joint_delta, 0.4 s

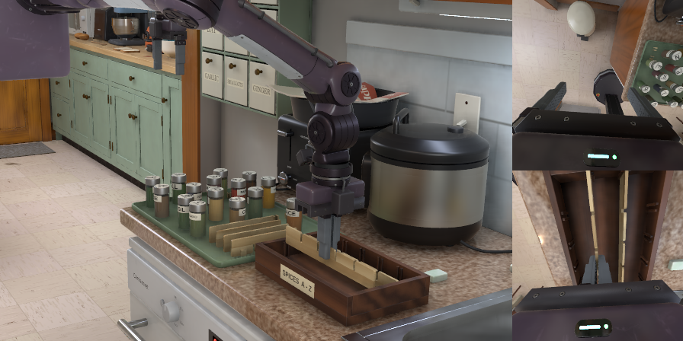R joints 91 76 -122 80 -58 6 7, 408 -534 72, 0 0 -100, 100 -4 0, 3. L joints 124 41 -126 97 -74 23 142, 510 241 291, 0 0 -100, 0 -100 0, 110. Torso joints 932. Base. Camera -370 -1468 527, 54 80 -25, 83 -55 1

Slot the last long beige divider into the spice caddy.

R498504501504503497500497 L501501500501500500500500 B500500500
